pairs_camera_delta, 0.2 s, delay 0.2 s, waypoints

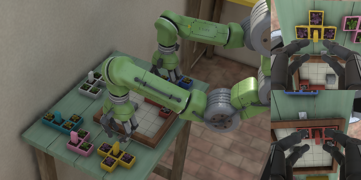R 103 -22 1424, -3 78 63, 85 35 -39, 33, tips 18 -24 147, 18 25 147, -18 22 147, -18 -22 147. L -52 138 1223, -3 76 65, -86 -35 37, 25, tips 18 21 147, 18 -21 147, -18 -21 147, -18 21 147. Base. Camera 1005, 3 -76 -65

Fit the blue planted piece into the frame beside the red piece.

R: position x=+40 y=-61 z=+57 rotation rx=-0.4 ry=-0.4 rz=-1.0 grip=+3 thumb thumb_x=+0 thumb_y=-1 thumb_z=+0 index index_x=+0 index_y=+2 index_z=+0 middle middle_x=+0 middle_y=+3 middle_z=+0 ring ring_x=+0 ring_y=-3 ring_z=+0 | L: position x=+1 y=-1 z=+0 rotation rx=+0.0 ry=+0.5 rz=+0.6 grip=+1 index index_x=+0 index_y=+0 index_z=+0 middle middle_x=+0 middle_y=+0 middle_z=+0 ring ring_x=+0 ring_y=+0 ring_z=+0 | base forward=+0 left=+0 turn_left=+0.0
